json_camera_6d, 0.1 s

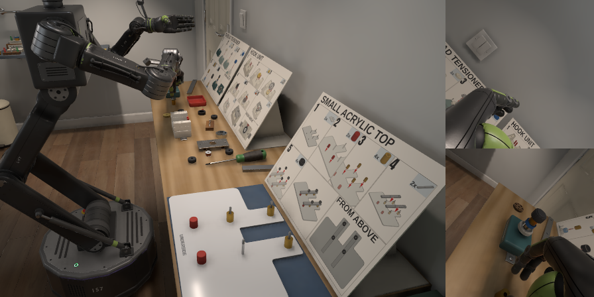R -233 -262 1522, -1 84 54, -6 -54 84, 27, tips 15 26 125, 24 68 125, 6 68 125, -10 41 66, -22 39 60. L -180 -546 1405, 64 30 -71, -76 34 -55, 96, tips 15 12 123, 21 -106 124, 4 -106 125, -13 -107 122, -28 -104 102. Base. Camera 544, 0 -88 -47
{"right": {"position": [-0.233, -0.262, 1.522], "rotation": [-0.998, 0.025, -0.058, -0.062, -0.536, 0.842], "gripper": 0.027, "thumb": [0.015, 0.026, 0.125], "index": [0.024, 0.068, 0.125], "middle": [0.006, 0.068, 0.125], "ring": [-0.010, 0.041, 0.066], "little": [-0.022, 0.039, 0.060]}, "left": {"position": [-0.180, -0.546, 1.405], "rotation": [-0.078, -0.892, -0.446, -0.762, 0.342, -0.549], "gripper": 0.096, "thumb": [0.015, 0.012, 0.123], "index": [0.021, -0.106, 0.124], "middle": [0.004, -0.106, 0.125], "ring": [-0.013, -0.107, 0.122], "little": [-0.028, -0.104, 0.102]}, "base": [0.000, 0.000, 0.000]}

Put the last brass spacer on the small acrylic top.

{"right": {"position": [-0.233, -0.260, 1.521], "rotation": [-0.998, 0.024, -0.058, -0.062, -0.536, 0.842], "gripper": 0.028, "thumb": [0.015, 0.026, 0.125], "index": [0.024, 0.068, 0.125], "middle": [0.006, 0.068, 0.125], "ring": [-0.010, 0.041, 0.067], "little": [-0.022, 0.039, 0.060]}, "left": {"position": [-0.180, -0.546, 1.405], "rotation": [-0.078, -0.891, -0.447, -0.762, 0.342, -0.549], "gripper": 0.096, "thumb": [0.015, 0.012, 0.123], "index": [0.021, -0.106, 0.124], "middle": [0.004, -0.106, 0.125], "ring": [-0.013, -0.107, 0.122], "little": [-0.028, -0.104, 0.102]}, "base": [0.000, 0.000, 0.000]}
